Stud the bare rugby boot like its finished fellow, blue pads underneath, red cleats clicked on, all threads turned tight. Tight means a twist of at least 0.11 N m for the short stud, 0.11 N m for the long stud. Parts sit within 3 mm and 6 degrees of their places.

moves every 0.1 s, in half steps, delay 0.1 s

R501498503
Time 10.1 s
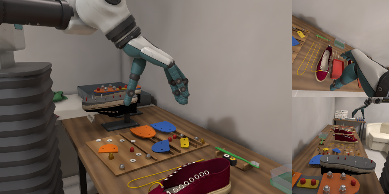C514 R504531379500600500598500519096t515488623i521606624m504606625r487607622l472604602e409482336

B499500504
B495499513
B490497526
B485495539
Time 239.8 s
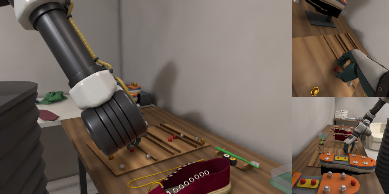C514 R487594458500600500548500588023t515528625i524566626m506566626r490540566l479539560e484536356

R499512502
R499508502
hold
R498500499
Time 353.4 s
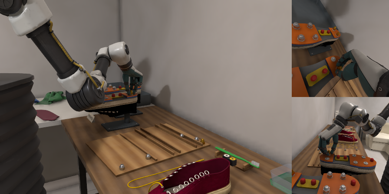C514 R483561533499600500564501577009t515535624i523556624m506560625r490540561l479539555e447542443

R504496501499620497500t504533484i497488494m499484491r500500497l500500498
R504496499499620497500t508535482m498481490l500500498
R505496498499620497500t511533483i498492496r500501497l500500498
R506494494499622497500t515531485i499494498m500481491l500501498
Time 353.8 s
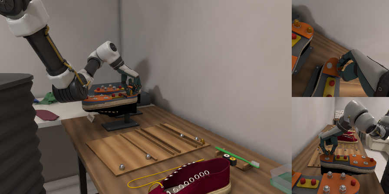C514 R483561534499600500600501505003t505537622i522549621m500560624r490540558l479540553e434538460

R507494492499614497500i500498500
R505494491498576499500t519528487i500502501r499501499l500501499
Rt520526488i500505502m503486493l500501499
Rt522522491i501508504m503487494r500501499
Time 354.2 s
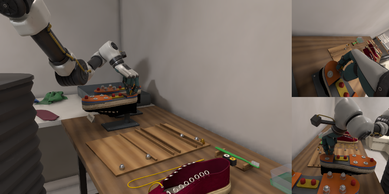C514 R483561534500600500589500454000t502538621i522545619m503562625r490542557l478541552e433529471

R503494491501504498500t522520493i501509504m502488495r500501499
Rt523518494
Rt514516494i500508503m500484493
Rt499507498i501504502m501492497
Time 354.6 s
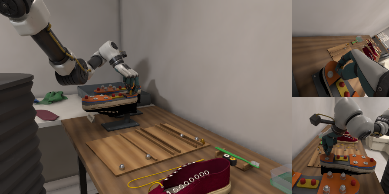C514 R484560534501600501588500453000t522541622i522548621m505561625r490542556l478542551e433528471

R497500490497502501500t491498500i500499500m500503500
R493500495t490491502i500496498m500509502
Rt490489502i500498498m499511502
Rt488486502i500504500m500506501r500499502l500499501
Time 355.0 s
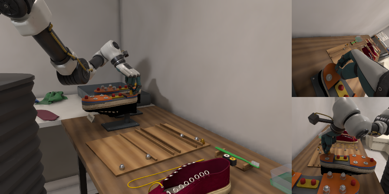C514 R485560533501600500588500452002t524542621i523553623m505566625r490542556l478542551e434528471

Rt487483503i500508501m501500500r500497503l501497503
Rt488484503i500509503r500498506l501498505
Rt490488502i500508502r500499504
R498496499t500498501r500500503l500500502
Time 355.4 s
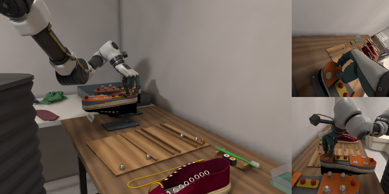C514 R484561533500600500588500452025t510524624i523562625m506566625r490540561l479539555e433528471

R500492500t504504500i500503500r500500502l500500502
R498486499r500500502
R496480499t503504500r500500502
R496472499r500500502l500500502
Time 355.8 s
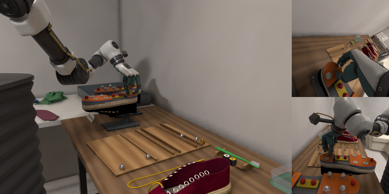C514 R484559533500600500588500452023t514527624i523565625m506566625r490540563l478539557e433528472

R497466497r500500502
R499460497501498498500r500500502
R501456498501494496500l501500501
R509458493503488492500
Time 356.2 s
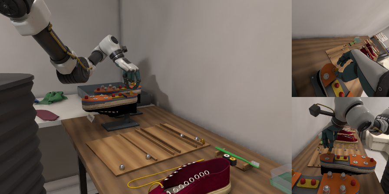C514 R484552533501600500589499454022t515529625i523565625m506566625r490540566l478539559e434527472

R521468482504484489500
R542486466504486489500
R561504454503488492500
R576520443
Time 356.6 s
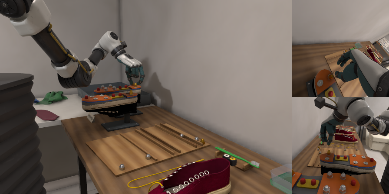C514 R492549528508600503593494463022t515528625i523565625m506566625r490540566l479539559e439532465

R579528435500498500500
R580530431499502502500
R578530431497504503500
R576532432497506503500
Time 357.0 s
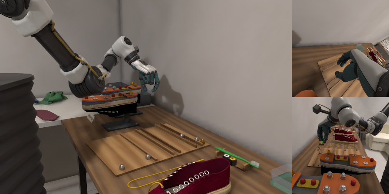C514 R509556515506600502593495463022t515528625i523565625m506566625r490540566l479539559e453535452

R576532432499506504500
R576534432499506504500
R578534431497506503500
R578536432497506501500
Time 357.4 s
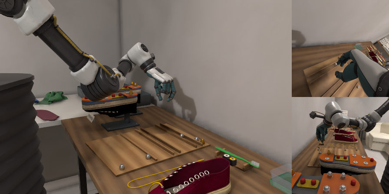C514 R525564501504600500591497459022t515529625i523565625m506566625r490540566l479539559e466533439

R575534434499506502500
R573536433499506502500
R574536431499506502500
R573542433499504502500
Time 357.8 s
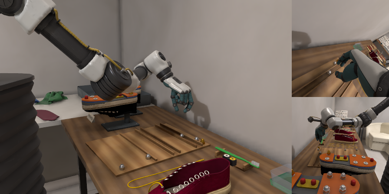C514 R541572487502600500589498455022t515529625i523565625m506566625r490540566l479539559e475528429

R573544433499504502500
R564552440499504502500
R549558452502504501500
R531560467
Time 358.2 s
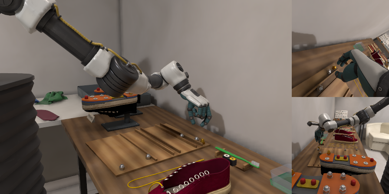C514 R553582476500600499588500453022t515529625i523565625m506566625r490540566l479539559e478525426

R512550485
R499532497
hold
hold
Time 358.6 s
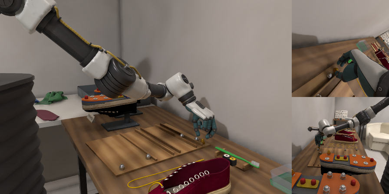C514 R557591473500600500588500452022t515529625i523565625m506566625r490540566l479539559e476527429

hold
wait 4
R496494501
hold
hold
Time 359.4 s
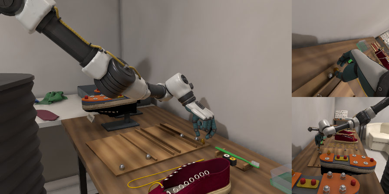C514 R556591474500600500588500452022t515529625i523565625m506566625r490540566l479539559e476527429

hold
R496496499
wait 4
R498506499500490500500
R499516497500482500500
R499522497500486500500
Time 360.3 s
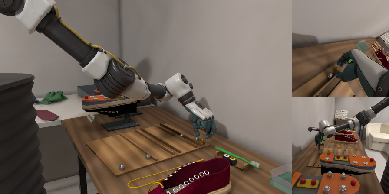C514 R556592474500600500590500456022t515529625i523565625m506566625r490540566l479539559e476527428

R496520499
R496514501
R494518498
R497518497t502499500
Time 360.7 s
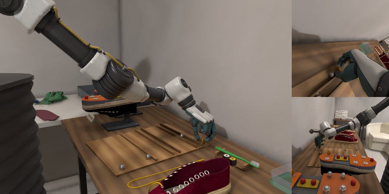C514 R556595474500600500592500460021t513529624i523565625m506566625r490540566l479539559e475528429

R497520497t503498500
Rt504498501
Rt505498501
hold
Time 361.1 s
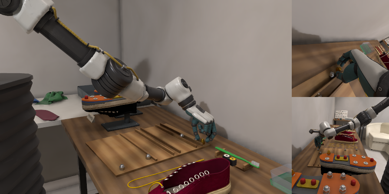C514 R557595474500600500592500460022t512528623i523565625m506566625r490540566l479539559e475527430

Rt506499501
R493518495t507499501
Rt507499502
hold
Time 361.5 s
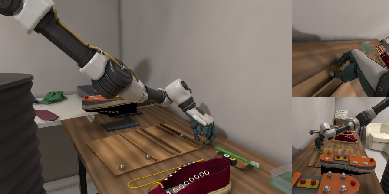C514 R557598473499600500592501460022t518528624i523565625m506565625r490540566l479539559e475528431

Rt500501500m500499500
Rt498506499i500497500m500495500
hold
Rt497505500i500497500m500495500
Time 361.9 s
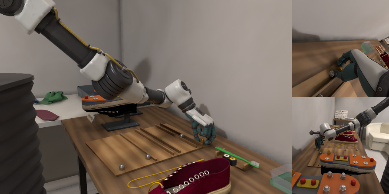C514 R556598474500600500592500460018t517530624i523564625m506563625r490540566l479539559e474528430

Rt498504500i500497500m500495500
Rt499499500i500497501m500499500
Ri500497501
Ri500496500m500501499
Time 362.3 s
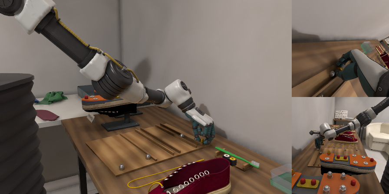C514 R556598474500600500592500460014t516531625i523560626m506560626r490540566l479539559e474528430

Ri500494500
Ri500493500
Ri500494500
Rt500504499i500497498m500499500
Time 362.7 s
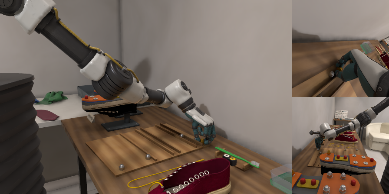C514 R557597473500600500592500460012t516531624i524554626m506561625r490540566l479539559e474528430

Rt500509498i499496498m500496499r500501498l500500498
Rt500510498i499497498m500495499r500500497
Rl501500497
Ri499497499r500500497
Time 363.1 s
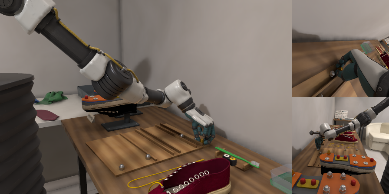C514 R556598474500600500592500460008t515534624i524552625m507560625r490540563l479539557e474528430

Rr500500497l501501497
Rm499495498r500500497
Rr500500497l500500498
Rr500500497l500500498
R496494499
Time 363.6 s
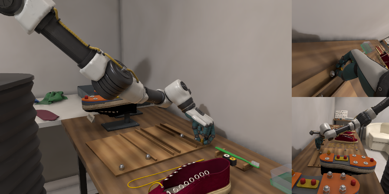C514 R556598474500600500592500460008t515533624i523552625m506560625r490540560l479540554e474528430

R496488499
R498480499t500506498i500498499r499501498l500501499
R498468499500498500500t500505499i500499500m500496499r499501499
R498456499500494500500r499502500l500501500
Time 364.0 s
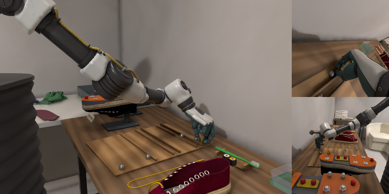C514 R556596473500600500592500460008t515534624i523552625m506560625r490540558l479540552e475528429

R488442509497478501500m500496498
R476432525497458503500
R459432543496440505500
R449442552496430505500t500506498
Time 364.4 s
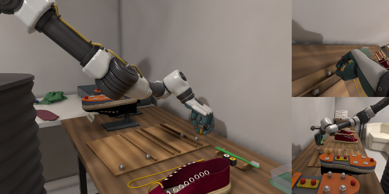C514 R553585477499600498598501479008t515533625i524552625m506560625r490542558l478541553e481524416

R443450558496426505500t500507498i499498499m500495498
R441454562496424505500t500508498r500501499l500500499
R439458563496422505500r500501498l500501499
R440460561498424506500
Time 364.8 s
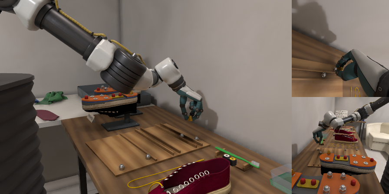C514 R542575488498600494595504531008t515534624i523552625m506560625r490542558l478541552e486517409

R438460560500424506500
R436458560500426506500
R431458560498424506500
R431458560498424506500
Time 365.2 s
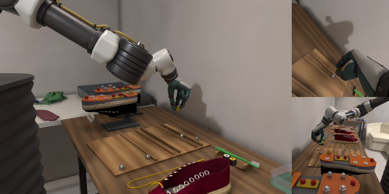C514 R531569499498600492571507570007t515534624i523552625m506560625r490543556l478542551e489512408

R431460560501424504500
R430460558502424505500
R431460556502424505500
R431460556503424503500
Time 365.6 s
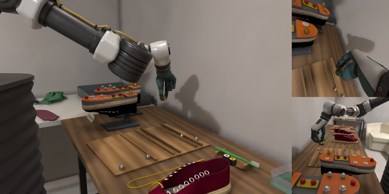C514 R516560512500600491519509598007t515534624i523552625m506560625r490543556l478542551e488514418

R429460555505424504500t500506498i500499500
R430462551505426504500t499505498
R430464551503424503500m500496498r500500501l501499501
R433466550503424503500i500499499
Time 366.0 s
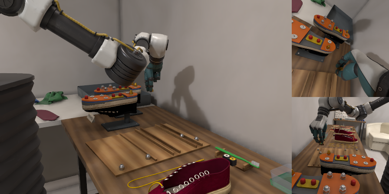C514 R502553523501600494467506594008t515534624i523553626m506560625r490543556l478542551e482519435

R434468548503424503500
R436470547503424503500
R437474545506424502500
R440480542506426502500
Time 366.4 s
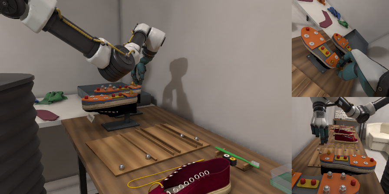C514 R491548533501600496428504569008t515534624i524552625m506560625r490543558l479541552e474518452

R447494536504432501500
R454510526502440501500
R469524516502456501500
R483534505502474501500
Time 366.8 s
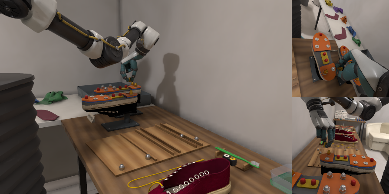C514 R479548541501600500403501524008t515534624i524552625m506560625r490543558l479541552e461508474

R494530498t500506498m500494498
R498516495500498500500
hold
R496496499
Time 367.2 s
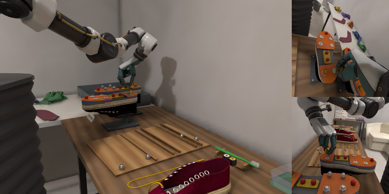C514 R478553541500600500401500516008t515534624i524552625m506560625r490543558l479541552e460507475

hold
hold
hold
hold
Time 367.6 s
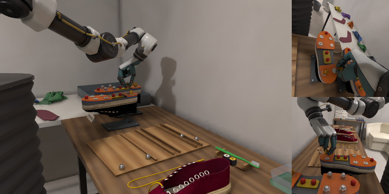C514 R478553542500600500401500516008t515534624i524552625m506560625r490543558l479541552e459506476

R498496495
hold
R498496495
hold
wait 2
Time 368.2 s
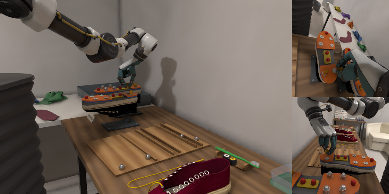C514 R478553541500600500401500517008t515534624i524552625m506560625r490543558l479541552e460507475

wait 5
R497506497
R498514495
R498518495
R498516495
R497512497
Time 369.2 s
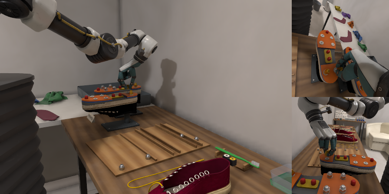C514 R478556541500600500401500517008t515534624i524552625m506560625r490543558l479541552e459507475

R497508497
R497504497
R497502497
hold
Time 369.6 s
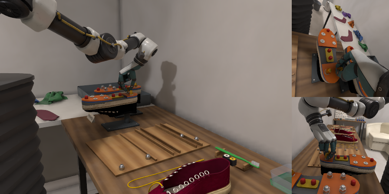C514 R479559541500600500401500516008t515534624i524552625m506560625r490543558l479541552e459507476

R495500496
Rt500508498m500494497r500500499l500501499
R497500497
hold
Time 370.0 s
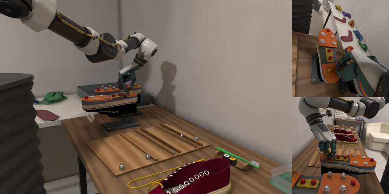C514 R478559541500600500401500516008t515533624i524552625m506559624r490543557l478541552e459507476

Rm500495498r500501499
hold
R495500496
hold
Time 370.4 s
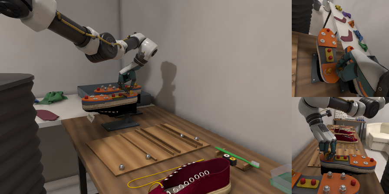C514 R478559541500600500401500516007t515534624i524552625m506560624r490543556l478542551e459507476

R493500495
R496500494
hold
R498498493
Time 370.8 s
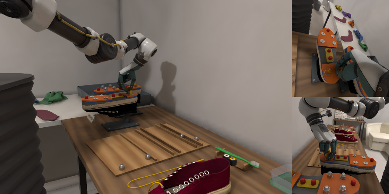C514 R478559541500600500401500517008t515534624i524552625m506560624r490543556l478542551e459507475

R500498494
R501500496
R501500498
R498498499
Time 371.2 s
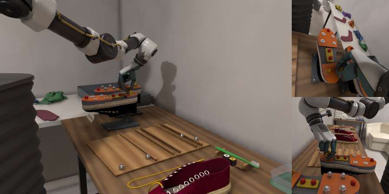C514 R479559541500600500401500516007t516534624i524553625m506560624r490543556l478542551e459506476

R496498499
R494500500
R494500498
R493498495
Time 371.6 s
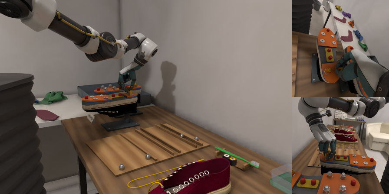C514 R479559541500600500401500516007t516534624i524553625m506560624r490543556l478542551e459506476

hold
R498500495
hold
hold
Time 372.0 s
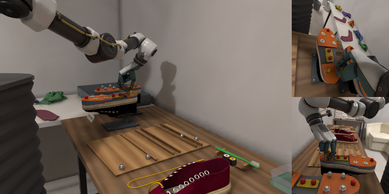C514 R478559541500600500401500516007t516534624i524553625m506560624r490543556l478542551e459507476

hold
R495500496
R493498495
hold
